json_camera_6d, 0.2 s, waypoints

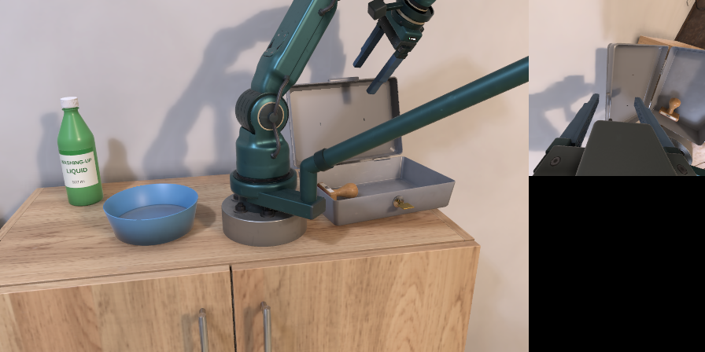R 206 -205 924, -36 57 74, 26 82 -50, 64. Camera 360, -3 -94 -34
{"arm": {"position": [0.206, -0.205, 0.924], "rotation": [0.896, -0.018, 0.443, 0.264, 0.824, -0.502], "gripper": 0.064}}

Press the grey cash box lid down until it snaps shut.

{"arm": {"position": [0.197, -0.187, 0.937], "rotation": [0.896, -0.008, 0.444, 0.260, 0.819, -0.511], "gripper": 0.064}}
